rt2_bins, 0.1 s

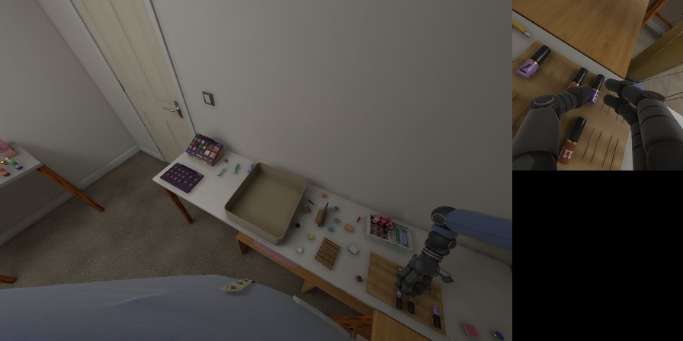R 414 -571 72, -67 13 -73, -17 93 32, 20, tips 0 -21 175, 15 21 177, -15 21 177. Base. Camera 130 15 967, 61 22 -76, 33 -95 -1

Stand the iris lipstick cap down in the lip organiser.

0 129 128 126 124 133 123 226 128 129 128 128 127 128 128 127 128 128 128 128
